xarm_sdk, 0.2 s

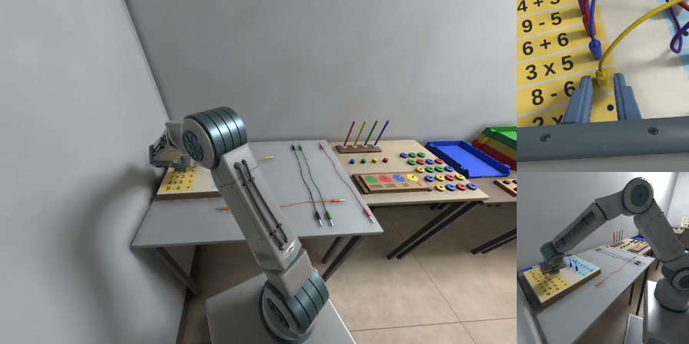R 683 160 70, 59 -33 -74, -48 -88 1, 23. Base. Head -23 43. Camera 0 117 587, 67 -29 -68, -39 -92 0
arm.set_servo_cartesian([683.2, 160.3, 70.1, 179.5, -42.5, -28.5])
arm.set_gripper_position(174)
base.move(0.0, 0.0, 0.0)
head.move(-23.2, 42.9)

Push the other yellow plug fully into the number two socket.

arm.set_servo_cartesian([662.4, 171.6, 96.4, 176.8, -43.2, -26.7])
